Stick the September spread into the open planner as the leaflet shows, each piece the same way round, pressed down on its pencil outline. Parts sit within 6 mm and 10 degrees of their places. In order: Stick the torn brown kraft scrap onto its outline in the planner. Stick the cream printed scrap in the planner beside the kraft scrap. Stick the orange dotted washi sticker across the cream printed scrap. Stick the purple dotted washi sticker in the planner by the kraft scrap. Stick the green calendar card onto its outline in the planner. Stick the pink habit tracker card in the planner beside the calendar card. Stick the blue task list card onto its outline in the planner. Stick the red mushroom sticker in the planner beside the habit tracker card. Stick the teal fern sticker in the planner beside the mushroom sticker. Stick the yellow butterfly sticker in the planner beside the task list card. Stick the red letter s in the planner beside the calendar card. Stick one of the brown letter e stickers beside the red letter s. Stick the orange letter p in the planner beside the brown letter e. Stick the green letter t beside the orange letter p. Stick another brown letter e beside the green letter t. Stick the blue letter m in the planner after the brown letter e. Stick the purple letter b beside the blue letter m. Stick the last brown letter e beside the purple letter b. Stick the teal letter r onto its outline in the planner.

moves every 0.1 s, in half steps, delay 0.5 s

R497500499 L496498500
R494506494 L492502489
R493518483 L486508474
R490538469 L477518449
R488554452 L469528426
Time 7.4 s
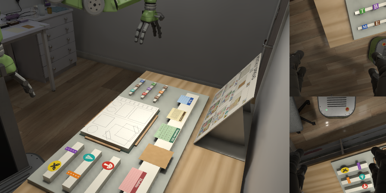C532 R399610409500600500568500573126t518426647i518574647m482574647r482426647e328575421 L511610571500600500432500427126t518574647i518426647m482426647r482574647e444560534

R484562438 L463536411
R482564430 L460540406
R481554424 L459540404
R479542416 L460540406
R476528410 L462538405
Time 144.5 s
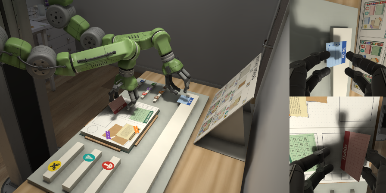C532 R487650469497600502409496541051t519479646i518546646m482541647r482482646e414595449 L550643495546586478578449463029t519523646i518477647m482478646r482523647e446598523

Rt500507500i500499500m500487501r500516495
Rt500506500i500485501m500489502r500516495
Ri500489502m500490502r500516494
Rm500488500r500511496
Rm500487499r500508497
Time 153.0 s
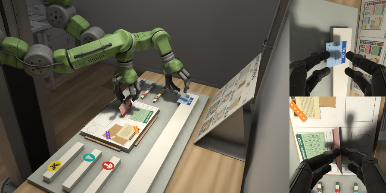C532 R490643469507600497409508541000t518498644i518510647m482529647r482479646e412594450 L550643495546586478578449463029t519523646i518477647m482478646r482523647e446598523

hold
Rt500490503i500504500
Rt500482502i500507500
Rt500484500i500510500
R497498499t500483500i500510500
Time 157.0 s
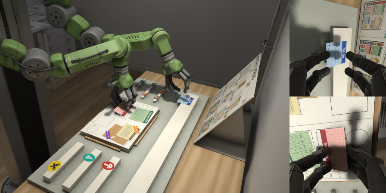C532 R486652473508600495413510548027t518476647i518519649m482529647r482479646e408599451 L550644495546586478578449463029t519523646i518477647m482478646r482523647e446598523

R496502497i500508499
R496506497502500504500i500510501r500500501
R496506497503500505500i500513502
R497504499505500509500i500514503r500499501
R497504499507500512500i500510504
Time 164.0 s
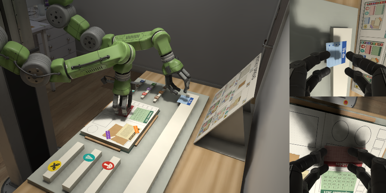C532 R485651464500600504517496598039t518472647i518527647m482527647r482473646e410601446 L550644495546586478578449463029t519523646i518477647m482478646r482523647e446598523

R497498504497462499500
R497498504497462499500
R498498505496462497500e499488503 Le502502499
R496500505496462497500
R497498504496462497500
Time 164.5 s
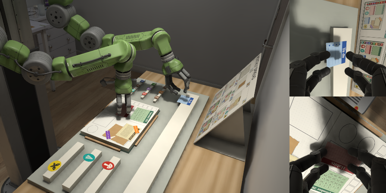C532 R485651465500600501481499598039t518472647i518527647m482527647r482473646e411600447 L550644495546586478578449463029t519523646i518477647m482478646r482523647e446598523

R497500504497462499500
R497498504499462498500
R497500504498462496500
R497498504498462496500
R497498504498462496500
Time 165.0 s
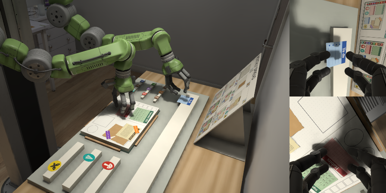C532 R485651466501600498448502585039t518472647i518527647m482527647r482473646e410598448 L550644495546586478578449463029t519523646i518477647m482478646r482523647e446598523

R497500504498464496500
R497500504499470498500
R496500502499476498500
R496504500499486498500
R497510499499494498500
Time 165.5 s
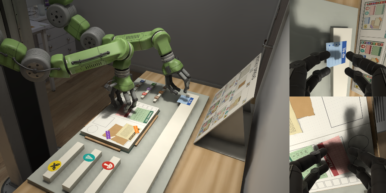C532 R485651467504600497421505561039t518472647i518527647m482527647r482473646e409598449 L550644495546586478578449463029t519523646i518477647m482478646r482523647e446598523

R501508497
R504502495500500500500
R504502495
R503500496
R499494498
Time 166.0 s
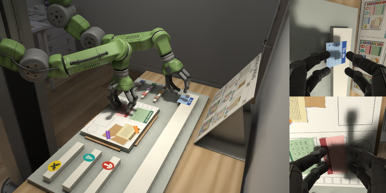C532 R485652468506600497410507543039t518472647i518527647m482527647r482473646e407598449 L550644495546586478578449463029t519523646i518477647m482478646r482523647e446598523

R497488499
R496488500
hold
hold
hold
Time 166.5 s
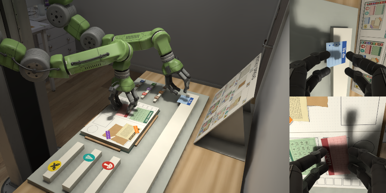C532 R486653468506600497410507542039t518472647i518528647m482528647r482473646e408598449 L550644495546586478578449463029t519523646i518477647m482478646r482523647e446598523

R500504500
R501508502
R502508499
R501504497
R503502496
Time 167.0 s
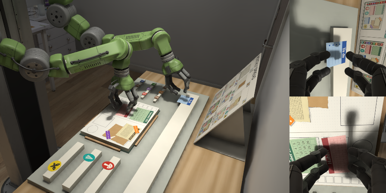C532 R486651468506600497410507542039t518472647i518528647m482528647r482473646e408598449 L550643495546586478578449463029t519523646i518477647m482478646r482523647e446598523

R503502496
R501500497
R499498498
R497492499
R496488500
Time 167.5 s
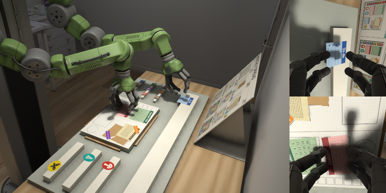C532 R487653468506600497410507542039t518472647i518528647m482528647r482473646e409598449 L550644495546586478578449463029t519523646i518477647m482478646r482523647e446598523

R496490500
hold
R497498499
hold
R497498499
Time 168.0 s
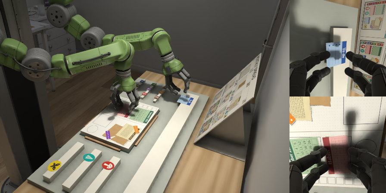C532 R487652468506600497410507542039t518472647i518528647m482528647r482473646e409598449 L550644495546586478578449463029t519523646i518477647m482478646r482523647e446598523

R494492501504500503500
R489490504505500509500
R483498507509500516500
R480508509511500519500
R485516506508500514500
R492516502
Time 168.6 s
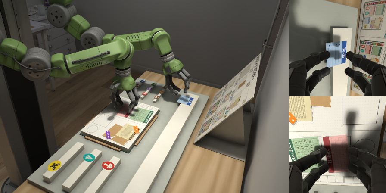C532 R487651468506600497410507542039t518472647i518528647m482528647r482473646e409597449 L550644495546586478578449463029t519523646i518477647m482478646r482523647e446598523

R496510500
R494504501
R490496503t500499500
R487490505
R477490508
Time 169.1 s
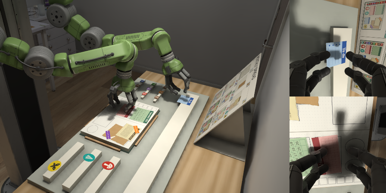C532 R483653470494600503410493542039t518473647i518528647m482528647r482473646e412596449 L550644495546586478578449463029t519523646i518477647m482478646r482523647e446598523

R470496512
R477506508
R490512503
R497510499
hold
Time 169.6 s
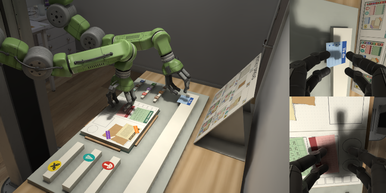C532 R482652471494600503410493542040t519472646i518528647m482528647r482473646e411596449 L550644495546586478578449463029t519523646i518477647m482478646r482523647e446599523

Rr500499501
hold
R497502499r500498501
R495488496501502502500t500498501
R496472489501504502500
R497470474500512500500
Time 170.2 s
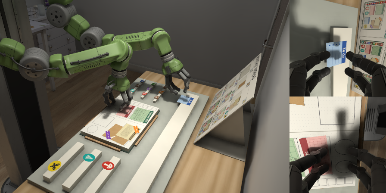C532 R478653472494600503410493542039t519473646i518528647m482528647r482473646e408597449 L550643495546586478578449463029t519523646i518477647m482478646r482523647e446598523

R497478461499522498500t500501500
R495488446499530498500
R492494436499534498500r500501500
R494498430498538501500
R495500432498538501500
R495500432497538499500
